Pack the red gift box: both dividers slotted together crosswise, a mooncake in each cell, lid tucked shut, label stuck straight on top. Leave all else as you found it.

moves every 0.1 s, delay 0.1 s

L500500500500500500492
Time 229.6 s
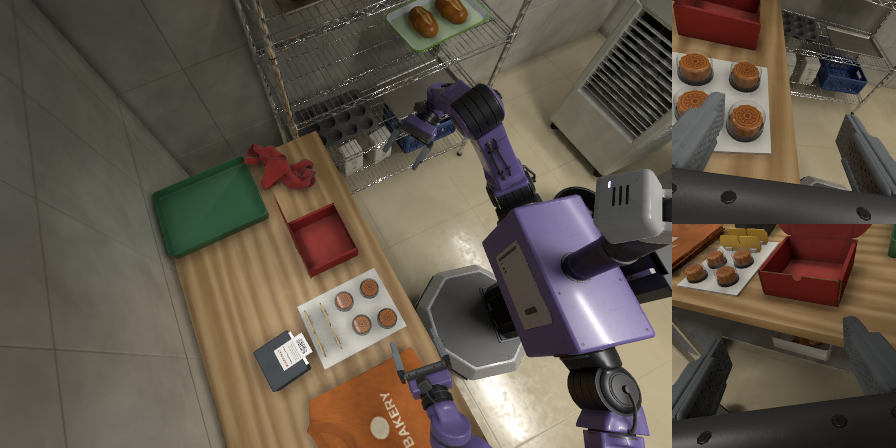C568 R529736399444538426420496559094e561659377 L532739270475539589594489531094e614714172

L490504500498499500500
L474510500495498499472
L454516500491497498500
L438520500487496498478
L428521499485495498500
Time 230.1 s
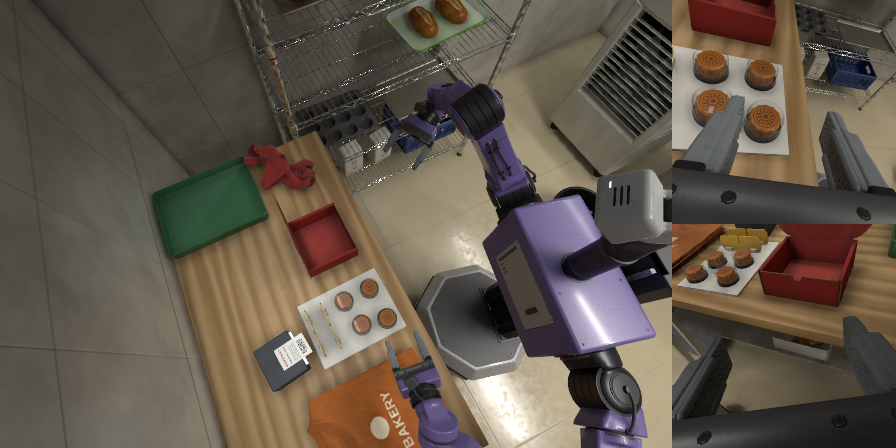C568 R529736398444538427420496560094e561659377 L517744269474548584593490535042e603712175

L424519497484494498486
L423517497482494498500
L424516498481494499500
L435518501480494499500
L450521504482494499500
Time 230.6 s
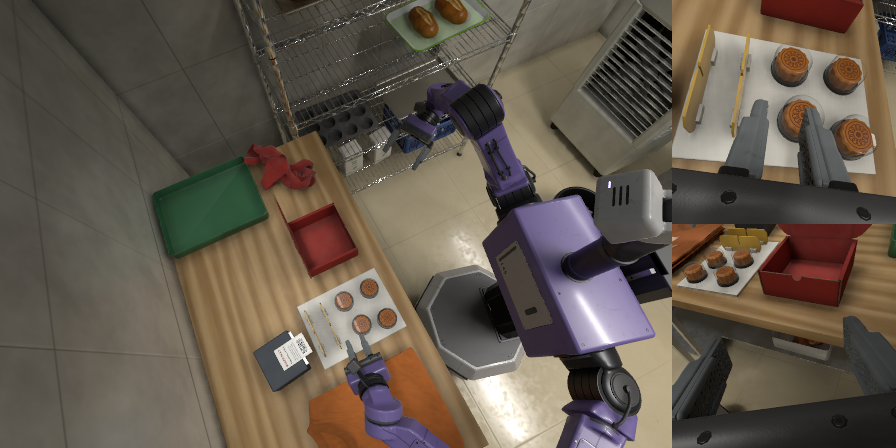C568 R529736398444538427420496560094e561659377 L490751268471566569590495542028e580705190

L469518504486495500500
L484512503
hold
hold
hold
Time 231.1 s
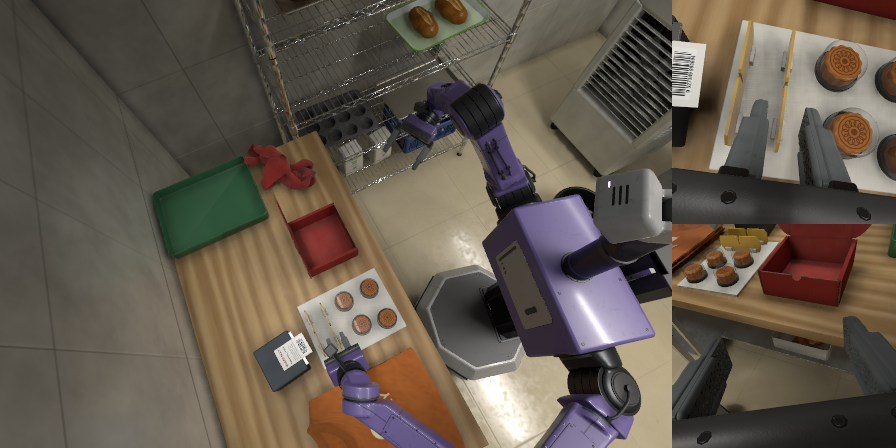C568 R529736399444538426420496559094e561659377 L482755269469574560589500546028e573703197

hold
L498511504
L496521508
L495530512
L494530512
L496523510
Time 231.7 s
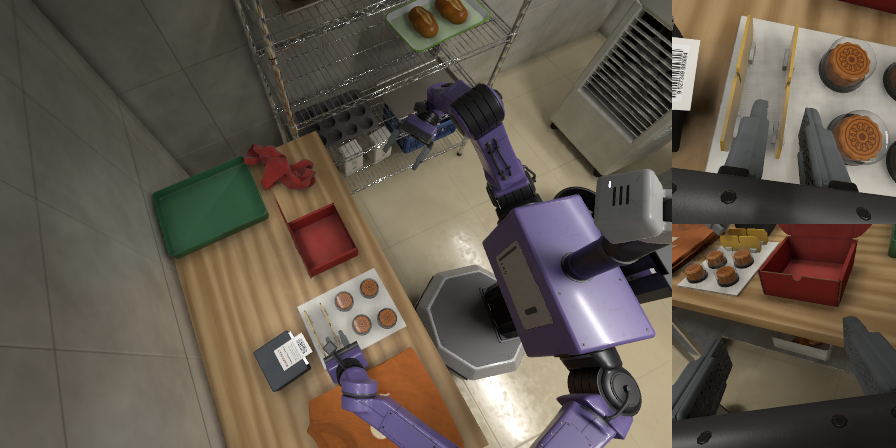C568 R529736399444538426420496559094e561659377 L481763272469574559589500546028e570707200

L497514506
L499506503500500500500
hold
hold
L500500500500500500472
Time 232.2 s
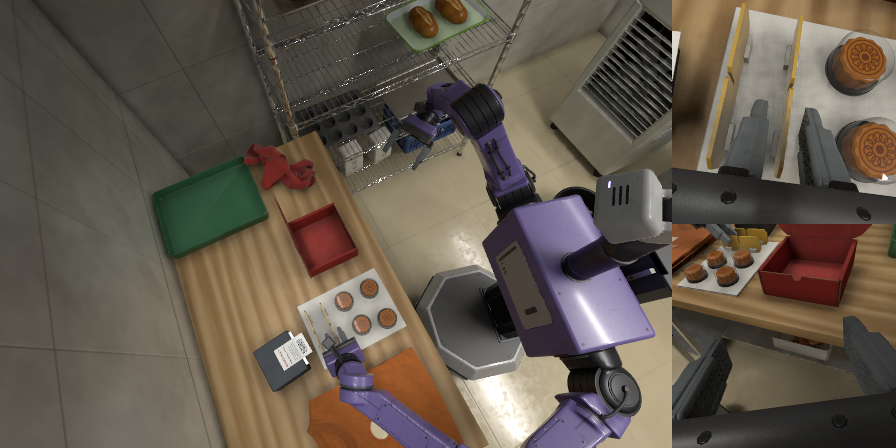C568 R529736399444538426420496559094e561659377 L480767274469574559589500546028e569708201

hold
hold
hold
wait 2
R503505488496495505500 L501487500e501490501
R506512474492489511490 L501473500500500499500
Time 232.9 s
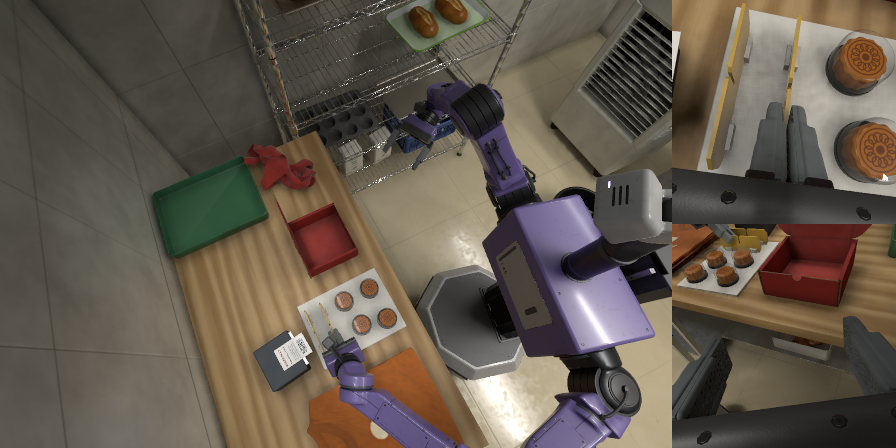C568 R529737398444537426419496559094e561659378 L480766274469574559589500546006e569708201

R510522457487482519500 L502461500502498496500
R514530446485478525489e483529541 L506458501504495491500
R516537440484477528500e473541542 L515460503507490483500
R518541439485479529488e466551537 L526464504510486476500
R519542439486482529500e467557534 L541470505511483470500
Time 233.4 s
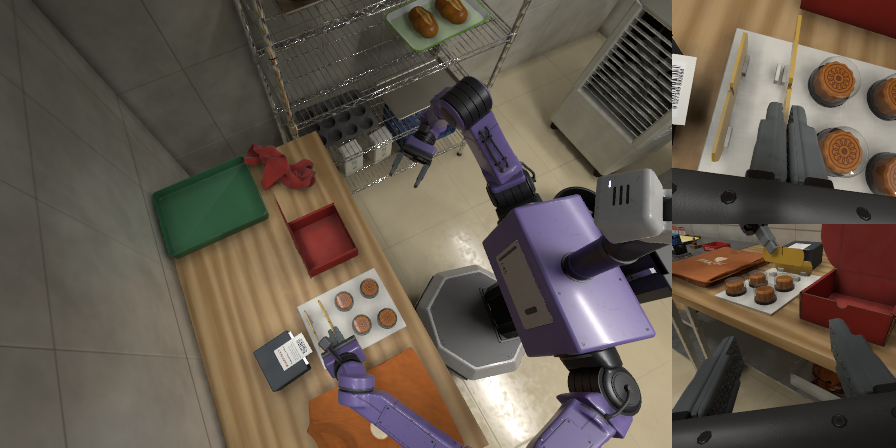C568 R534749377462504408410478537061e554670393 L484751274474574562583484554006e572700201

R520542439487484529489 L553475506512483467500
R519541439489487529500 L563481507511483465500
R518540438490490528488e463566501 L570486508509484464500
R518538436490494528500e463567489 L574491509508485462500
R517534434489497528493e465566479 L577494509506486462500
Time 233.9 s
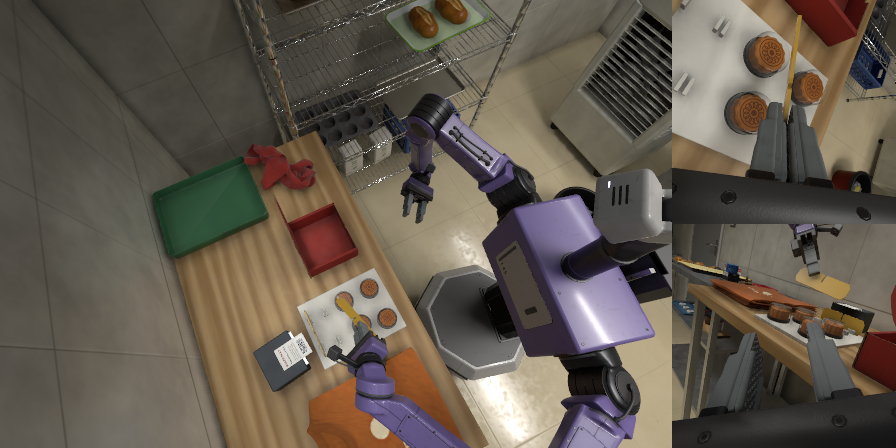C568 R542764355481478404417451527038e540696398 L505743277490572569554446564006e581694193

R517529431488501529500e469566471 L577498510505486461500
R515522429486505529500e475563468 L575501511504487461500
R513511430484510528500e481558467 L570505513503488460500e514500490
R509501434483513525500e488551469 L565507514503488460500e512502491
R505492446484514520500e494539479 L555509517502489461500
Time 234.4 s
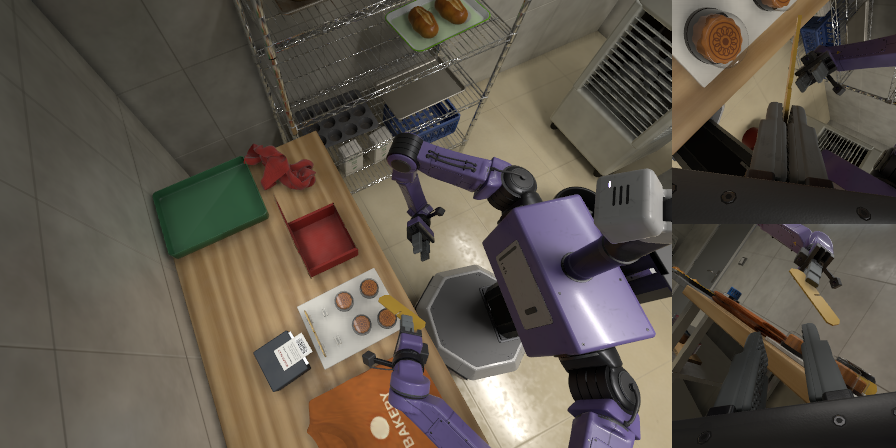C568 R548773328490453413443430544031e530721387 L534743283514565575506424565006e590693187

R502489460487512514500e498528489 L545510518501490464500e498510497
R500491477491508508500 L533510517500492470500e492514500
R500495489 L522509515499494477500e492514499
L512506509500496486500e494509501
L506503505500498493500e497505500
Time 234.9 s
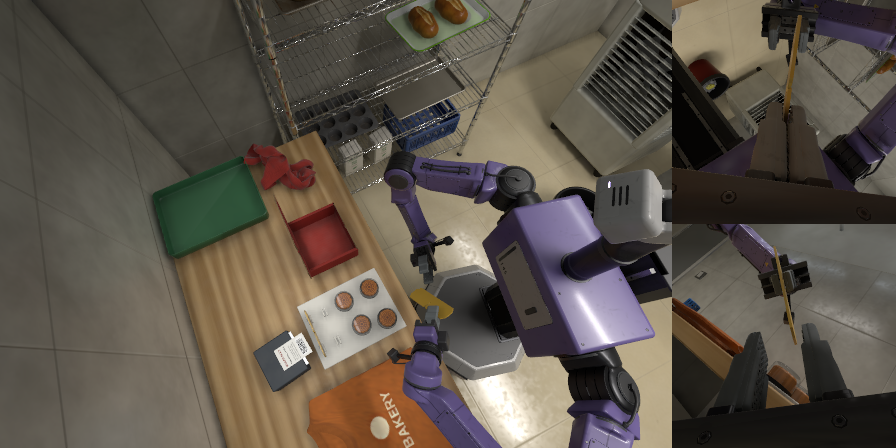C568 R549769315488438423462431562031e530728384 L550747290531553579463430562006e588697186

hold
hold
hold
R499494491501499500500
R497487482
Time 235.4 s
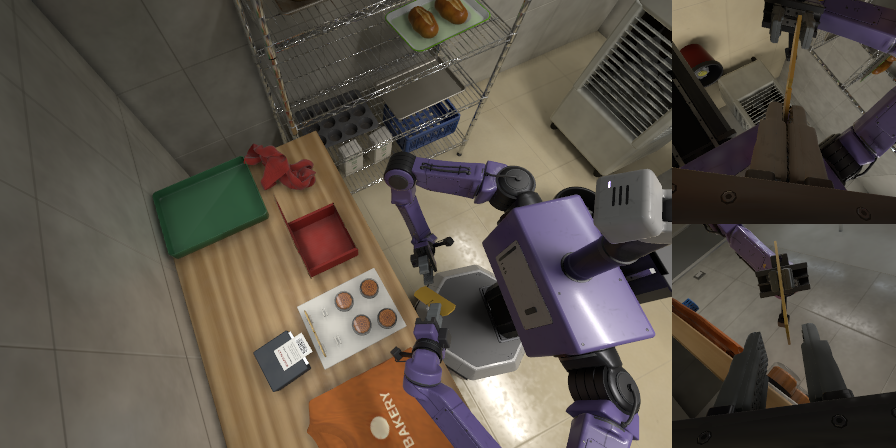C568 R549769315488438423461431561031e530728384 L550747290531553579462431561006e588698186

R496480474501499499500
R495477472501499499500
R495478473
R496480476
R497486482
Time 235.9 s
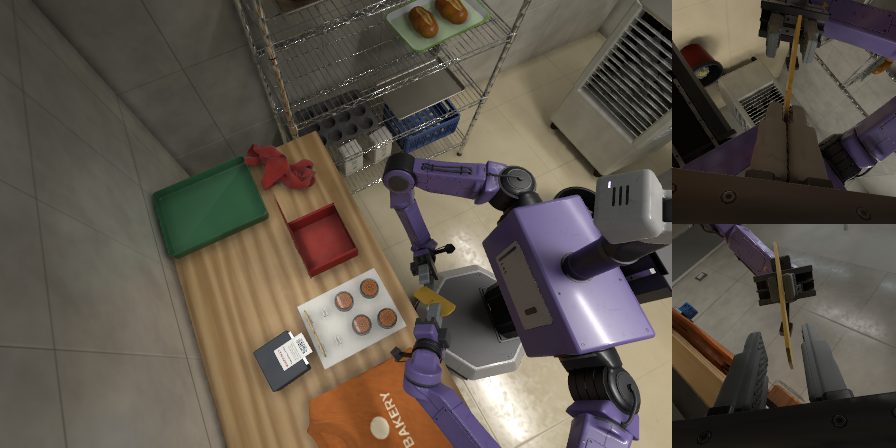C568 R548760303489439422460431560031e528721378 L550747290531553579462431561006e588698186

R498491489
hold
hold
hold
R500500500500499500469
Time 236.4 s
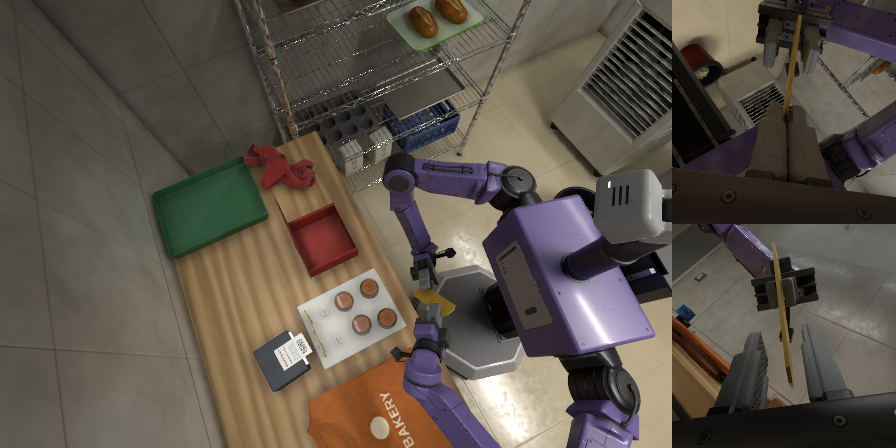C568 R547759301489439422460431560029e528719377 L550747290531553579462431561006e588698186

hold
hold
hold
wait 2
L500500500500500500518
hold
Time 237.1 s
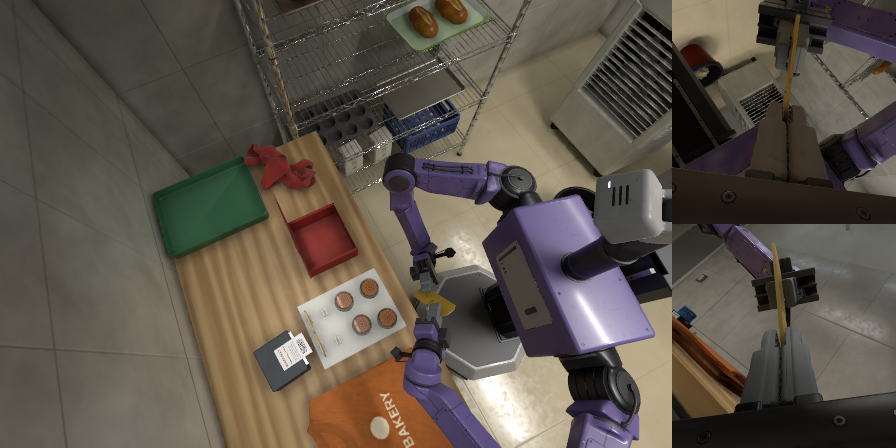C568 R547759301489439422460431559006e528719377 L550747290531553579462431561023e588698186

hold
hold
L497495494
L493488483
L487482473500501503500
L483479467501503508500
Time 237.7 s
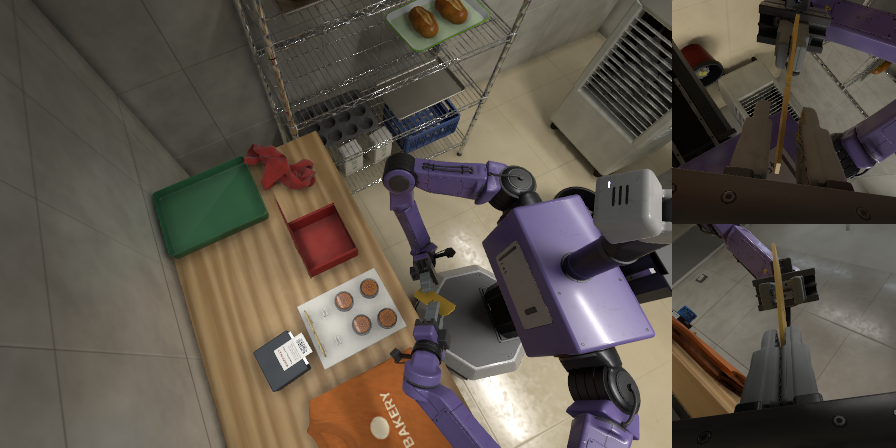C568 R547759302489439422459431559006e528719377 L549745287531553579462431561024e590697185

L477481468501506516500
L469486471502509525500
L460492476501511532500
L450497479501512535500
L442501482499513537503
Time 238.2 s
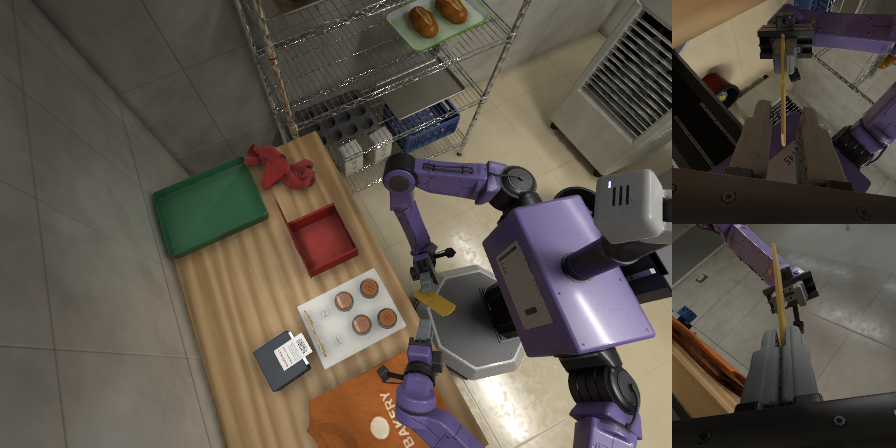C568 R547759301489439422460431559006e528719377 L536739274521561577494423563024e592697184

L435505484498514537500
R494497498502500495500e500492499 L429507486496514538500
R483492496505500487500e502482503 L425510487496514538500
R468487492509500476500e505465510 L423512487495514538500
R452483489513501465500e511447516 L423514487494514537500
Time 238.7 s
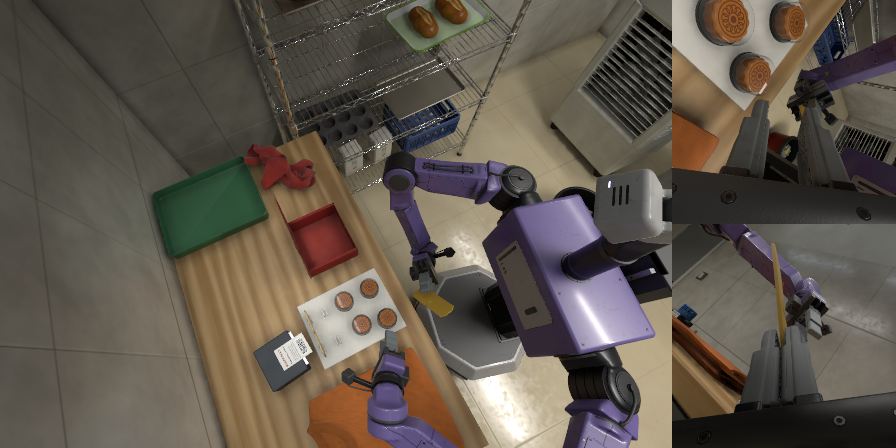C568 R544757301485443420454432557006e528714378 L511741268503570571540434563027e582698191

R442482488516502458500e518430515 L425516488492514537500
R438483490518504455500e527419510 L427518490491515537500
R438484491518506456500e535414503 L434521493490515536500
R439483491518507457500e545414495 L443524496490515534500
R441481490518509458500e554416486 L456525499490513530500
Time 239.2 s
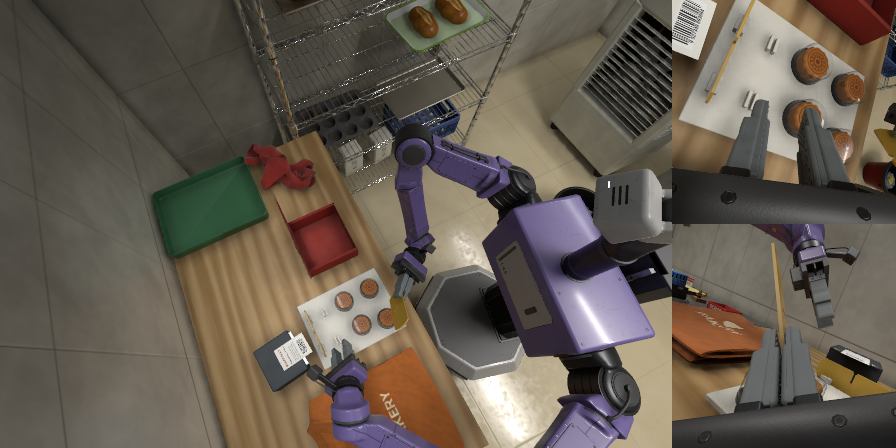C568 R521751295460480411423455545006e538683381 L482748263481575564578472556027e571704201

R443477489519510458500e562420478 L469523502491511524500
R447471486519512460500 L482517503494508517500
R451463483519512464500 L491510503
R457456479518513468500
R463450476516512474500
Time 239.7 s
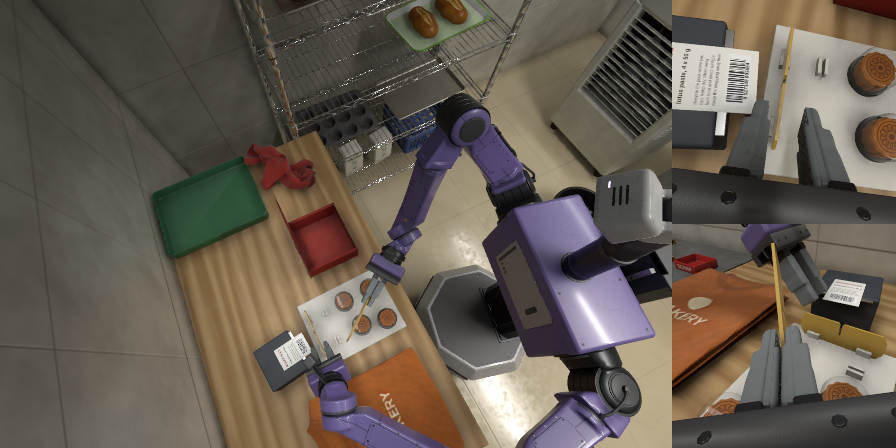C568 R499740289451529418413489548006e561658374 L472755263470574560589499546027e568708203

R466445474514512480500
R466442473512510485500
R467445476509509490500
R470453482506506493500
R477466487503504496500e484511496
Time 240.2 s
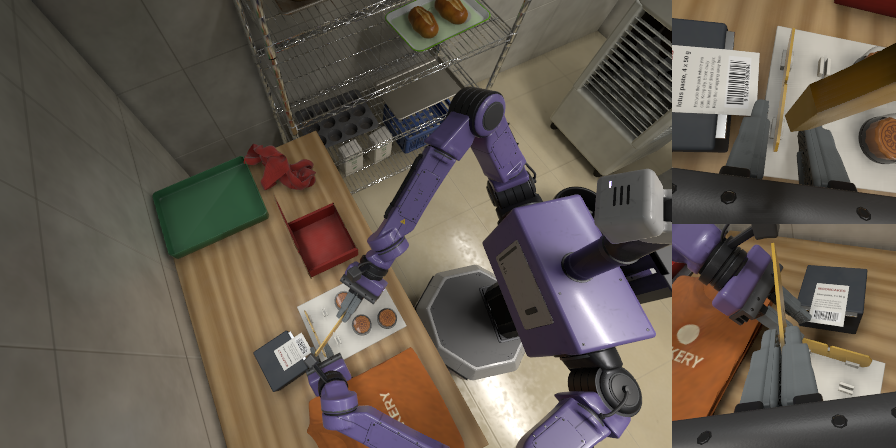C568 R486719278451556433419499559006e558661380 L471755262469574560588499547027e568708203

R483480490
hold
hold
hold
hold
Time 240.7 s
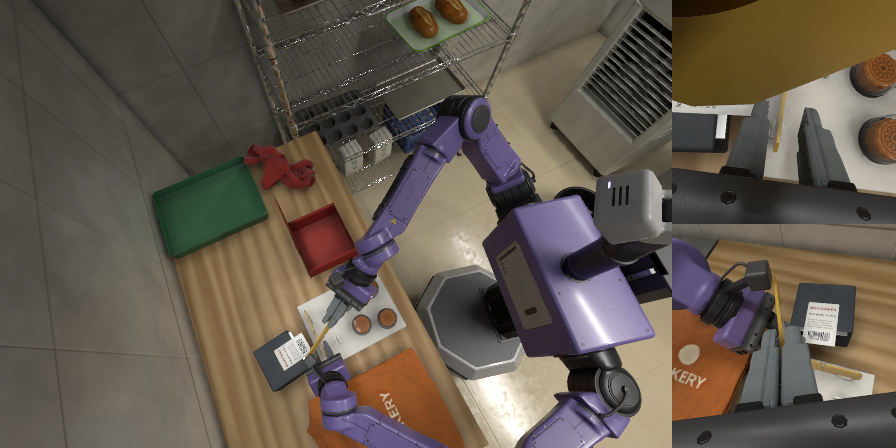C568 R482712274450558435421500561006e556662377 L472756263469574560589500546027e568708203

hold
hold
R501500500 L503499494
L506501490
L504510494
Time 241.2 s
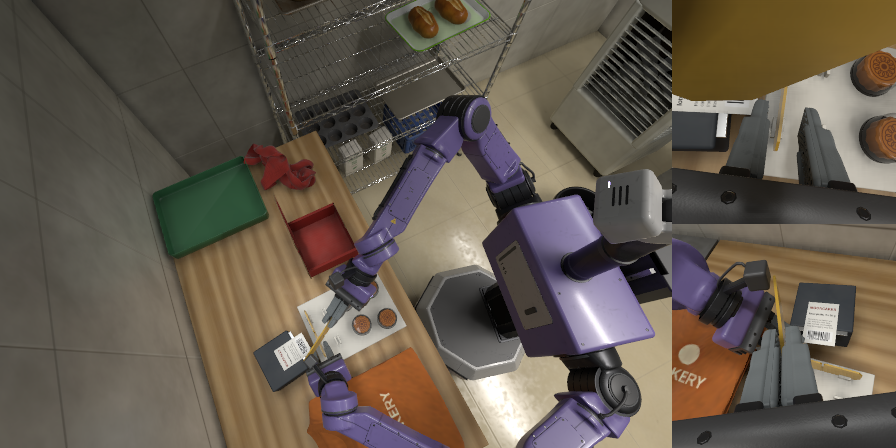C568 R482712274451558435421500561006e556662377 L472756262469574560589500546027e568708202

L500520502
L496528509
L494529511
L495524509
L496515506
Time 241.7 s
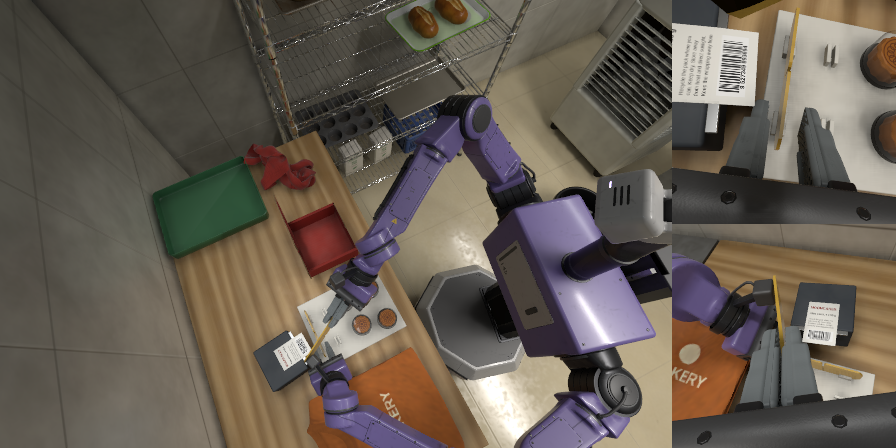C568 R482712275451558435421500561006e556662377 L471766264469574560589500546027e567712204

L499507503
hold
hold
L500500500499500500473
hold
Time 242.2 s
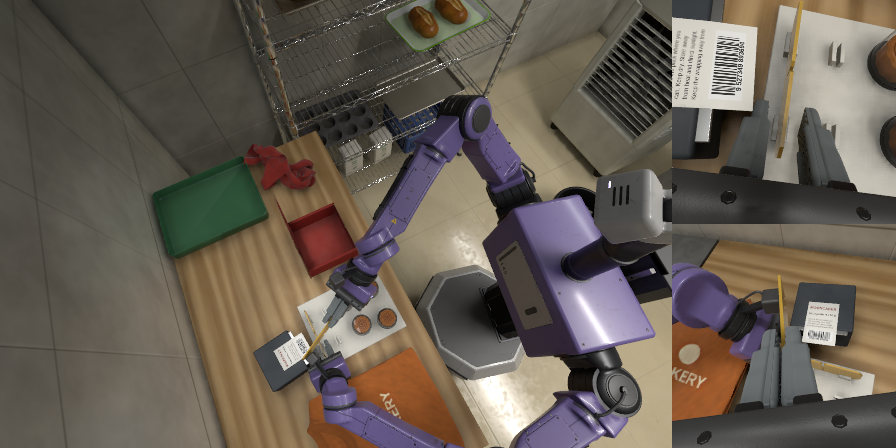C568 R482712274451558435421500561006e556662377 L471767265469574559589500546002e566713204

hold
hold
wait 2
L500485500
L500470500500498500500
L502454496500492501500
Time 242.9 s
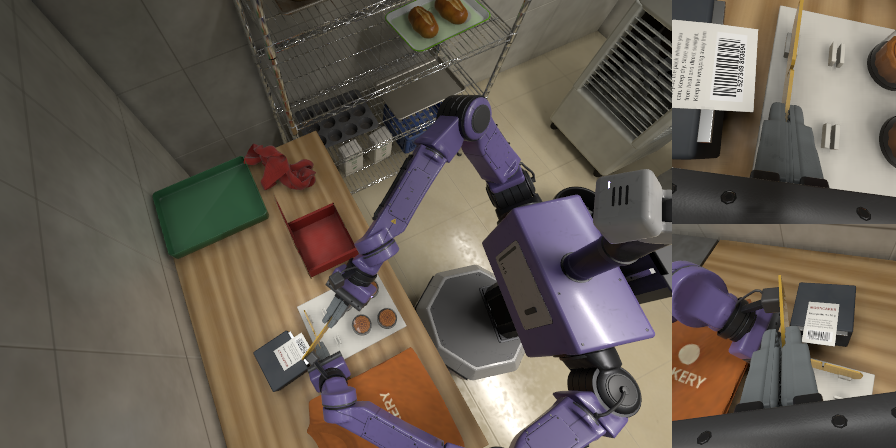C568 R482712274451558435421500561006e556662377 L471763265469574559589500546003e566711204

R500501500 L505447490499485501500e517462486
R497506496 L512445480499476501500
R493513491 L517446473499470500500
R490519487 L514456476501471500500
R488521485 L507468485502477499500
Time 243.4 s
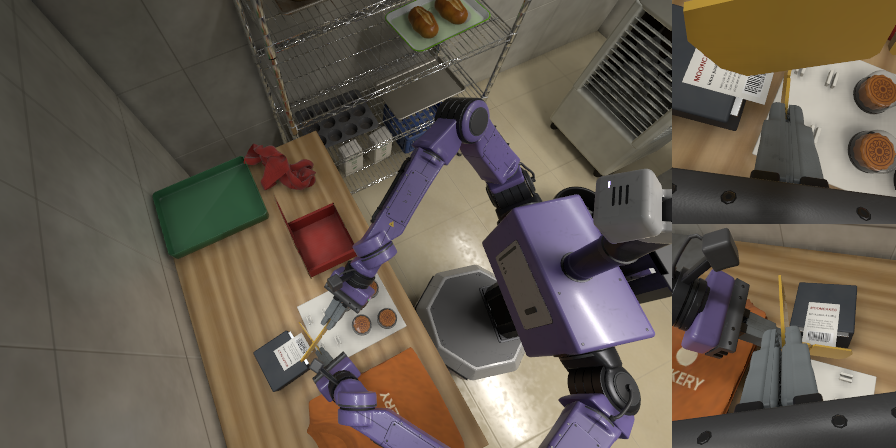C568 R480716272451558435420500561006e554663374 L476741257450574545568501573002e577694197

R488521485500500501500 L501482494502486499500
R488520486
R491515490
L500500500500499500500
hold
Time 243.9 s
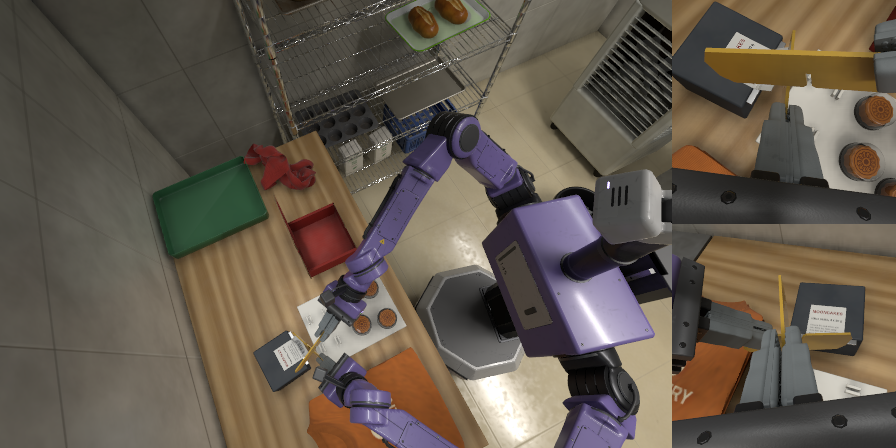C568 R476723267450558435420500561006e550666368 L475738256447574541561500579002e580690196

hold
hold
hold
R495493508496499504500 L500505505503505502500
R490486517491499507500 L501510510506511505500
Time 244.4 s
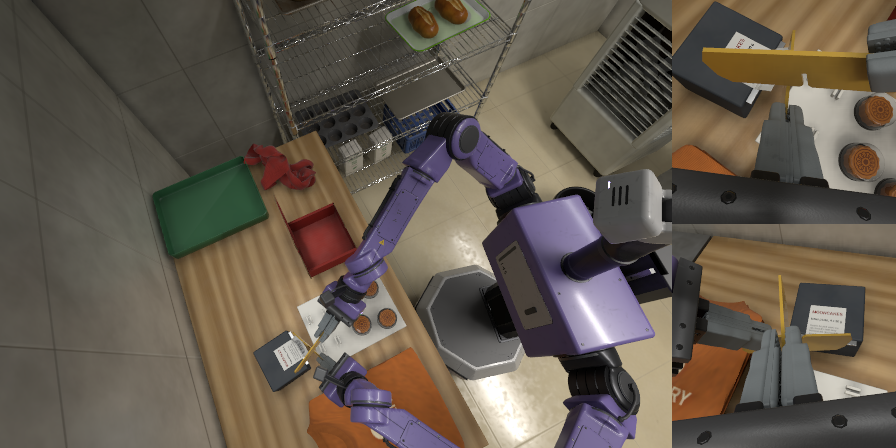C568 R475722268449555434420499560006e550666368 L476738257447573543563500578002e580691196

R486480525487499511500 L502515515509516507500
R484478528486499512500 L502517517511518509500
R485479528486499512500 L502518516511519509500
R486480525487500510500 L502519515511519509500
R491487517491500507500 L503523515511519509500
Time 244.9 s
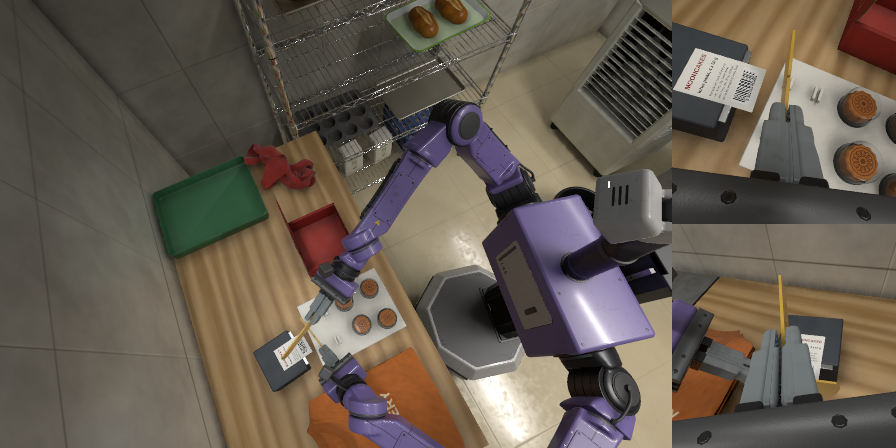C568 R470714278444536425420499559006e552665378 L476745263452561563579499562002e578705192

L503528515510518508500
L503534511508513506500
L501538506505508505500
R500500500 L501539503503504503500
L501536502
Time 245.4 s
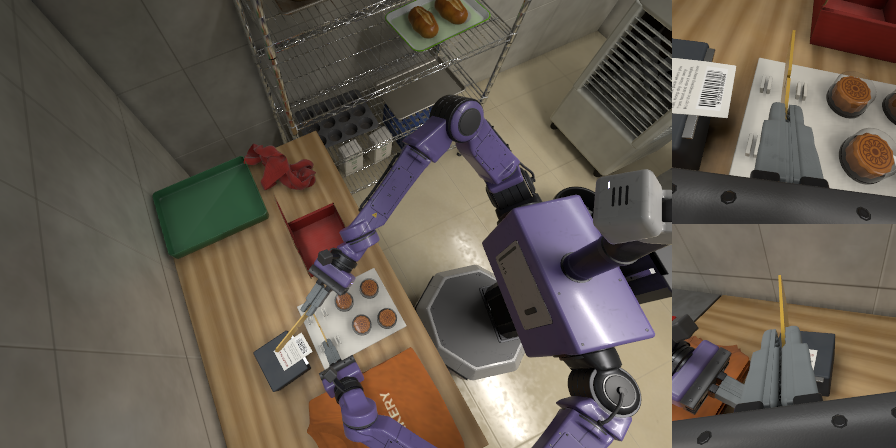C568 R468712280443531424420499560006e553665379 L477760267459550576588500547002e576721192

L501526501
L500516500500500500511
hold
hold
hold
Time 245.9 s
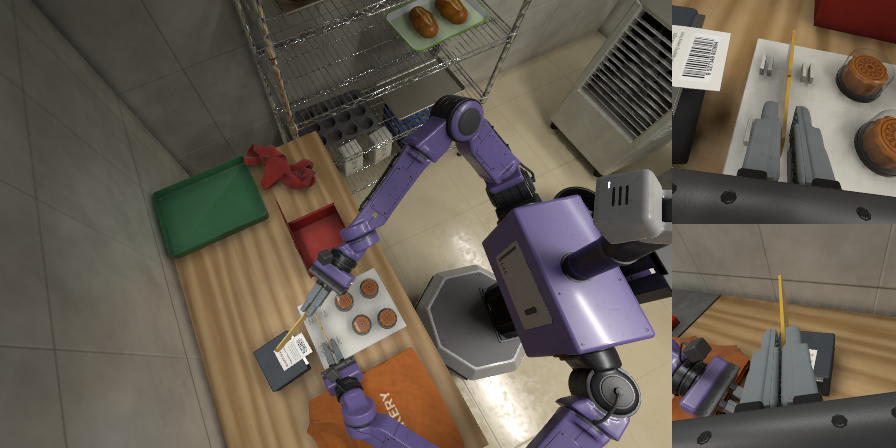C568 R468712280443531424420499560006e553665379 L477765267459550577588501547013e576725193

L500501501499500499500
L499502503495500497500
L498502505490500495500
L497502506485500493500
L497503507483500491500
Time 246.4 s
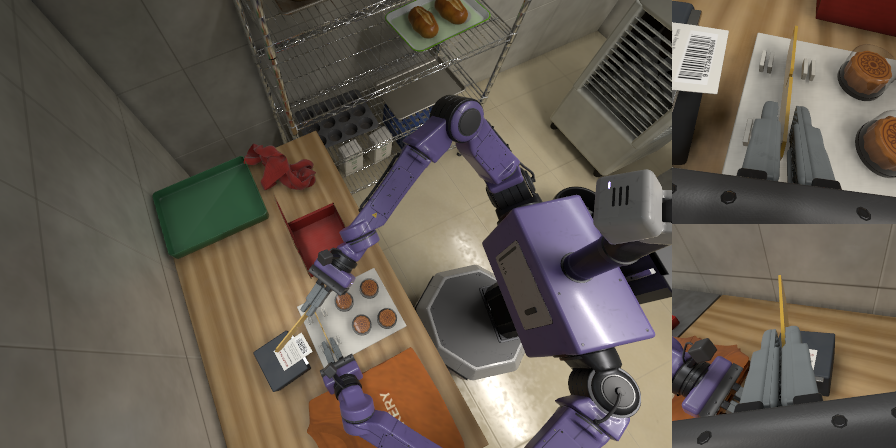C568 R468712280443531424420499560006e553665379 L476766268463560571589500546013e573720195

L496503506483500491500
L496502505484500492500
L497501504
L498500503
L499500502
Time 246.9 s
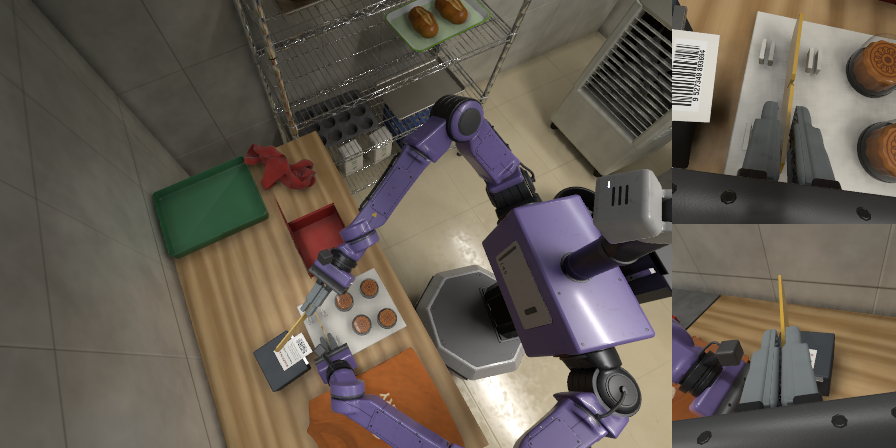C568 R468712280443531424420499560006e553665379 L475767270469574560589500546013e567712203

L499500501499500500500
hold
L500500500500500500487
hold
hold
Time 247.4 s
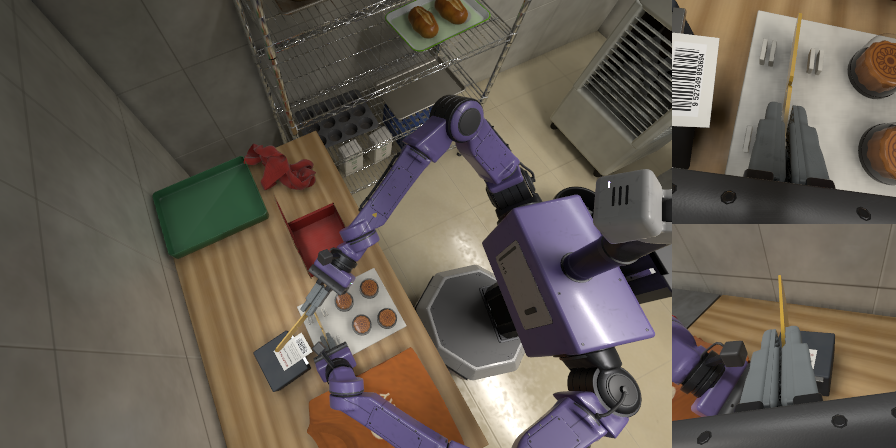C568 R468712280443531424420499560006e553665379 L475767271469574560589500546006e567712203

hold
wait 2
L500484500e501488501
L500468500500499500500
L500452497499497500500
R502500499 L501448493499493500500
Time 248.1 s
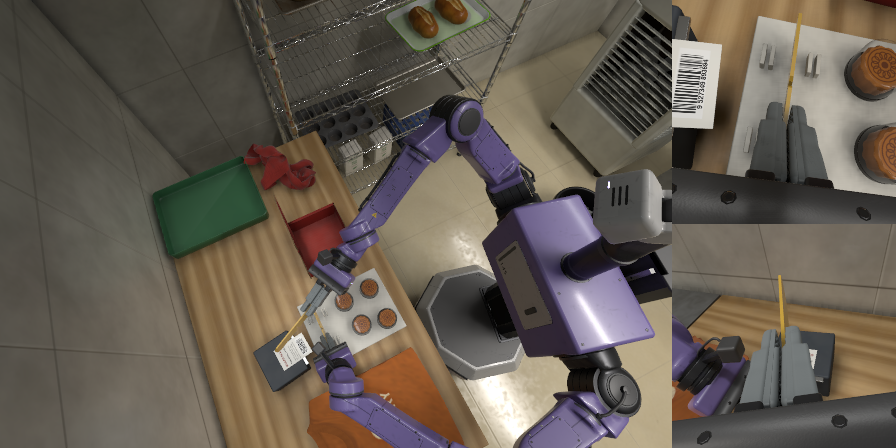C568 R468712280443531424420499560006e553665379 L475759270468574559588500547006e568707203

R506505492 L501451485500487500500
R510511483 L501459479500482500500
R514515476 L501467474501478500500
R515517474e507489463 L501473472500477500500
R515517475e507491464 L501478473500477500500
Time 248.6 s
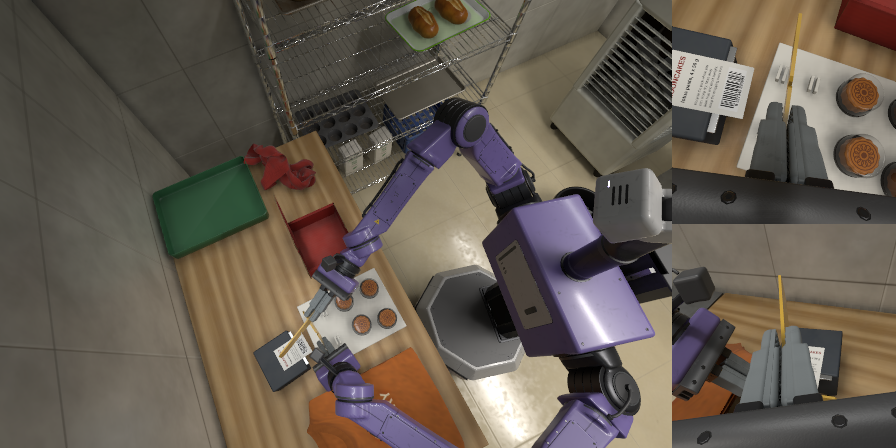C568 R471716275443531424420499560006e555661369 L475744263457574551576500564006e575696198

R515517477 L501481477500480500500
R510512484 L501487485500486500500
L501493491
hold
hold
